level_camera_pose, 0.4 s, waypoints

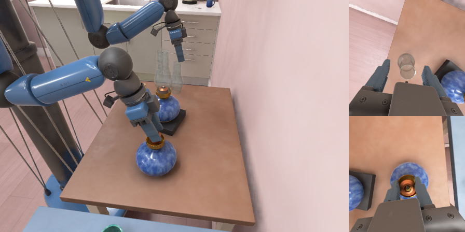R -43 401 413, 38 92 -3, -7 0 -100, 35. L 36 357 877, 25 97 1, 4 0 -100, 72. Base. Camera 552, 1 63 77, 100 -2 0
R489600353538592497493500400035 L509589469525597501504500400072 B500500500

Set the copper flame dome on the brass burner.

R489603353538592497493500400029
